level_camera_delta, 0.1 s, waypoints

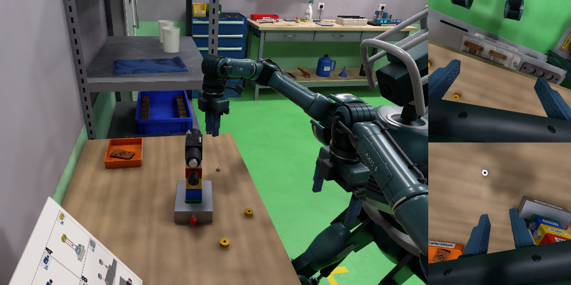R 9 457 925, 0 100 0, 54 0 -84, 30. L 284 459 575, 0 100 0, 30 0 -95, 110. Base. Camera 646, 2 48 88, 100 -3 0

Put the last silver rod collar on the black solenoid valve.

R512548522500499499500 L499500500500500500500 B499500500
